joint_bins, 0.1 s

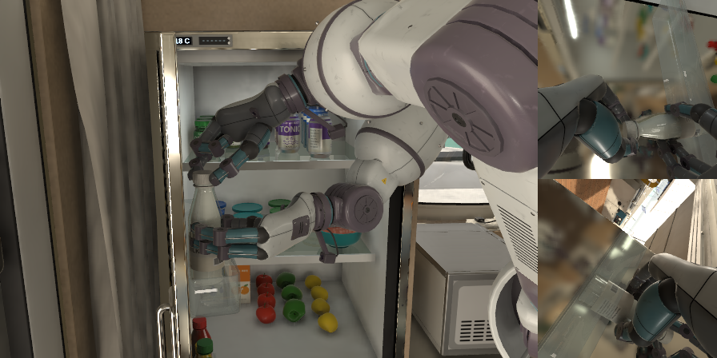R joints 162 -11 -123 112 -17 -45 82, 502 446 250, 85 52 2, -52 85 -1, 48, tips 22 24 153, 30 92 155, 6 93 154. L joints 15 133 26 123 80 -86 30, 506 443 345, 0 77 -63, -100 -3 -4, 14, tips 22 -34 153, 23 -83 154, 9 -54 87. Torso joints 547. Camera -65 923 498, 66 -72 -22, -74 -67 -1

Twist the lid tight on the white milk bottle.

128 128 128 128 128 128 128 72 128 128 128 128 128 128 128 128 128 133 120 127 131 126 134 117 0 128 128 128 128 128 128 128 128 126 128
